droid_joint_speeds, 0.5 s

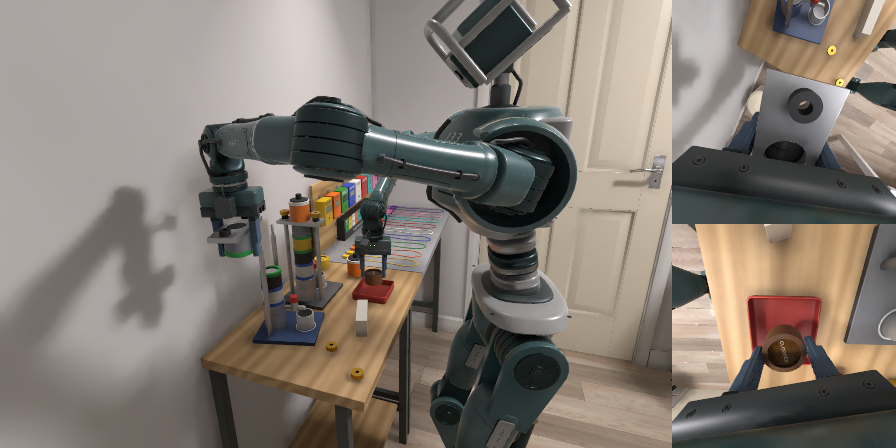R joints 82 61 -124 122 -119 59 -22, 315 -262 72, 1 -1 -100, 100 4 1, 55. L joints 109 35 -107 81 107 -87 -44, 532 200 338, -1 0 -100, -100 -4 1, 58. Torso joints 482. Base. Camera 209 846 608, 18 -93 -31, -98 -18 -5

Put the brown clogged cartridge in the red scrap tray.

[-0.14, -0.08, -0.01, -0.14, -0.10, -0.11, 0.04, 0.63, 0.00, 0.00, 0.00, 0.00, 0.00, 0.00, 0.00, 0.64, 0.000, 0.000, 0.000, 0.000]
